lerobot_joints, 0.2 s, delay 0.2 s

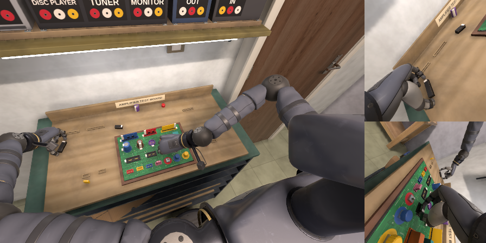R joints 92 10 -117 111 29 -40 40, 436 125 50, 47 3 -88, 2 100 5, 8, tips 15 31 124, 15 62 126, 7 45 62, -10 43 56, -22 42 51. L joints 89 67 -116 58 138 -38 -55, 589 543 36, 3 -1 -100, -93 38 -3, 41, tips 15 -8 124, 15 -85 125, 6 -43 74, -10 -41 66, -21 -40 59. Torso joints 715. Camera 78 252 739, 55 -29 -78, -34 -93 11
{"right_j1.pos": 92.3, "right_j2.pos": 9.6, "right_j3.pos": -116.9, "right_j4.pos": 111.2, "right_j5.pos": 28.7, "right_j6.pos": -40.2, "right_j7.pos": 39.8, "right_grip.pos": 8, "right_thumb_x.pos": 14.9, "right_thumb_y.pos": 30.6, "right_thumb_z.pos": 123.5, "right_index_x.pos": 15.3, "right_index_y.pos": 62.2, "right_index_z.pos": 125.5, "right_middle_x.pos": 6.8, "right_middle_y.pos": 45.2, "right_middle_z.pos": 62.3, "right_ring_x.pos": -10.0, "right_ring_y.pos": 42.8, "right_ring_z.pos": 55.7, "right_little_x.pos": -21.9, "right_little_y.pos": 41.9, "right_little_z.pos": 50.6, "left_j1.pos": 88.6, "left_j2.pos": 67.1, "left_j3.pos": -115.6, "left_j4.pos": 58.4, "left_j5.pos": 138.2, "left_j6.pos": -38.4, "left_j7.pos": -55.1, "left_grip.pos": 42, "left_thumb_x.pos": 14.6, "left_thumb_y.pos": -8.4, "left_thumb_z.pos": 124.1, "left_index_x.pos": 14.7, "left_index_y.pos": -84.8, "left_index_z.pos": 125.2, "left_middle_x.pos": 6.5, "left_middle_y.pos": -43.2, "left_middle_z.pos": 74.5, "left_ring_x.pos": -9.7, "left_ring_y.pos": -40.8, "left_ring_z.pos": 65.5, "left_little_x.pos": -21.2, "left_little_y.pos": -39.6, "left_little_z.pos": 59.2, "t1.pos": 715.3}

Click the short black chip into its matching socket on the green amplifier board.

{"right_j1.pos": 93.3, "right_j2.pos": 9.8, "right_j3.pos": -117.5, "right_j4.pos": 110.2, "right_j5.pos": 31.4, "right_j6.pos": -36.8, "right_j7.pos": 38.5, "right_grip.pos": 0, "right_thumb_x.pos": 18.1, "right_thumb_y.pos": 43.4, "right_thumb_z.pos": 119.8, "right_index_x.pos": 17.3, "right_index_y.pos": 48.2, "right_index_z.pos": 120.5, "right_middle_x.pos": 6.8, "right_middle_y.pos": 45.2, "right_middle_z.pos": 62.2, "right_ring_x.pos": -10.1, "right_ring_y.pos": 43.0, "right_ring_z.pos": 55.3, "right_little_x.pos": -21.5, "right_little_y.pos": 42.0, "right_little_z.pos": 50.7, "left_j1.pos": 88.6, "left_j2.pos": 67.0, "left_j3.pos": -115.6, "left_j4.pos": 58.2, "left_j5.pos": 138.3, "left_j6.pos": -38.5, "left_j7.pos": -55.2, "left_grip.pos": 42, "left_thumb_x.pos": 14.5, "left_thumb_y.pos": -8.5, "left_thumb_z.pos": 124.1, "left_index_x.pos": 14.7, "left_index_y.pos": -85.0, "left_index_z.pos": 125.2, "left_middle_x.pos": 6.5, "left_middle_y.pos": -43.2, "left_middle_z.pos": 74.5, "left_ring_x.pos": -9.7, "left_ring_y.pos": -40.8, "left_ring_z.pos": 65.6, "left_little_x.pos": -21.8, "left_little_y.pos": -39.3, "left_little_z.pos": 59.2, "t1.pos": 715.2}
